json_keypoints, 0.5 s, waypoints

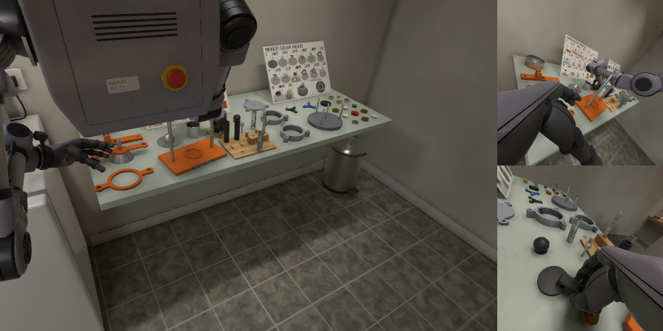R 501 -423 803, 16 -14 -98, -69 -72 -1, 16, tips 15 29 124, 22 60 125, 5 60 125, -11 40 66, -27 38 59. L 226 74 951, -33 -84 -44, -94 34 6, 96, tips 15 12 123, 26 -105 124, 5 -106 125, -16 -106 122, -40 -102 103. Base. Camera -607 117 1479, 68 -44 -58, -51 -86 6
{"right": {"points": [481.7, -406.6, 920.5, 513.2, -410.2, 803.3, 487.9, -436.4, 803.0], "thumb": [15.4, 28.7, 124.2], "index": [21.6, 60.3, 125.0], "middle": [5.0, 60.1, 125.4], "ring": [-11.3, 40.1, 65.8], "little": [-27.0, 37.6, 59.2]}, "left": {"points": [265.3, 174.1, 1003.9, 171.4, 93.4, 954.5, 280.4, 54.1, 947.7], "thumb": [15.0, 12.0, 123.1], "index": [25.9, -105.4, 124.4], "middle": [5.0, -106.2, 125.3], "ring": [-16.1, -106.3, 121.7], "little": [-39.7, -102.0, 103.2]}, "base": [0.0, 0.0, 0.000]}

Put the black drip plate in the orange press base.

{"right": {"points": [482.2, -406.8, 931.2, 507.2, -415.8, 813.8, 493.2, -430.1, 813.6], "thumb": [17.4, 55.1, 114.7], "index": [20.7, 48.6, 120.9], "middle": [5.0, 50.0, 119.6], "ring": [-11.4, 40.1, 60.1], "little": [-27.1, 37.6, 55.1]}, "left": {"points": [265.2, 173.7, 1005.5, 171.5, 93.1, 955.5, 280.6, 54.3, 948.1]}, "base": [0.0, 0.1, 0.000]}
